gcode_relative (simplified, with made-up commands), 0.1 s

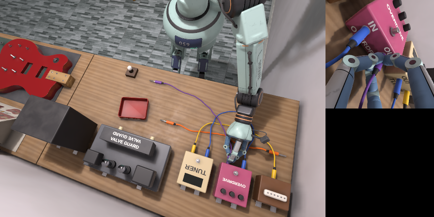R 641 275 42, 91 -7 -41, 13 -89 45, 4, tips 0 0 142, 1 12 142, -11 -15 141. Base. Camera 755 121 811, -33 -19 -93, -23 97 -12

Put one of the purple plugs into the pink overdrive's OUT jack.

G91 G1 X0.0 Y0.0 Z0.0 A0.0 B0.0 C0.0 S0.0
M100 (thumb) 0.0 -1.1 1.0
M100 (index) -1.1 5.1 1.1
M100 (middle) -2.8 -4.2 0.6
